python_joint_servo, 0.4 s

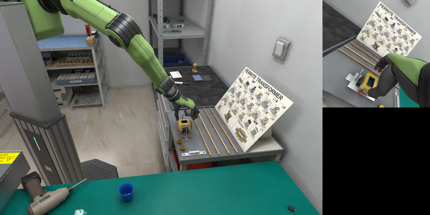R joints -55 70 75 -19 119, 187 -669 939, 1 -2 -100, 52 -86 2, 63, tips 15 8 124, 24 85 126, 6 86 125, -10 40 66. Torso joints 917. Base. Camera -598 -900 1519, 76 35 -54, 41 -91 -1
arm.servo_j([-0.959, 1.226, 1.314, -0.340, 2.079])
arm.gripper.move(0.063)
arm.move_thumb(0.015, 0.008, 0.124)
arm.move_index(0.024, 0.085, 0.126)
arm.move_middle(0.006, 0.086, 0.125)
arm.move_ring(-0.010, 0.040, 0.066)
torso.move(0.917)
base.move(0.000, 0.000, 0.000)

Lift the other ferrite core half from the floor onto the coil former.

arm.servo_j([-0.997, 1.259, 1.348, -0.373, 2.117])
